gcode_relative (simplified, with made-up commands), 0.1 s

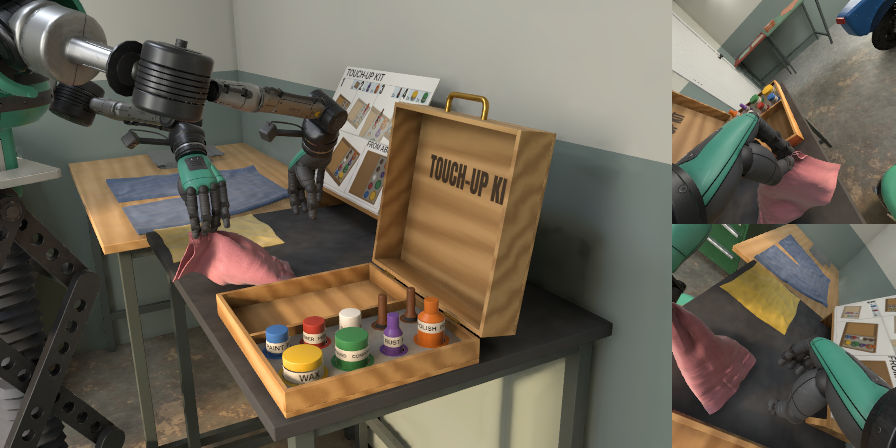R 414 -394 138, -2 -6 -100, 43 90 -7, 53, tips 14 12 124, 24 79 128, 4 82 126, -12 80 122, -28 83 109. L 223 -306 132, -4 -9 -100, 39 92 -9, 0, tips 16 -38 123, 22 -52 126, 5 -50 125, -12 -47 122, -28 -88 110. Base. Camera -451 -1261 509, 70 64 -31, 66 -75 -3

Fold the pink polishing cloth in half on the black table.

T1 G91 G1 X-2.8 Y0.6 Z-3.7 A0.3 B-0.2 C0.4 S57.5
T1 M100 (thumb) 0.9 0.7 0.3
T1 M100 (index) -0.5 -3.1 -0.9
T2 G91 G1 X-1.1 Y0.9 Z-6.5 A0.4 B0.3 C0.0 S0.0
